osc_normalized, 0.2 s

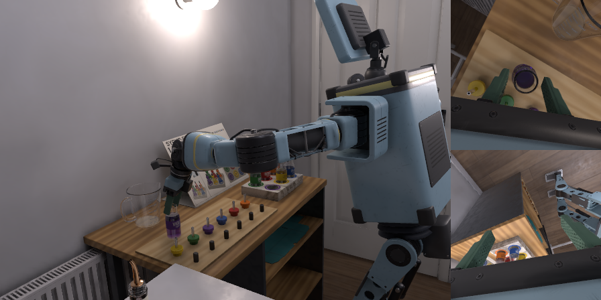R 313 -394 1096, 2 25 -97, -100 8 0, 110. L 487 568 981, 31 13 -94, 42 -91 1, 55. Base. Camera -429 1278 1470, 66 -71 -26, -74 -67 -5

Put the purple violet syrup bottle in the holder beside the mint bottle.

[0.000, 0.000, 0.000, 0.000, 0.000, 0.000, -1.00, -0.002, 0.000, -0.007, 0.006, 0.007, 0.000, 0.01, 0.000, 0.000, 0.000]
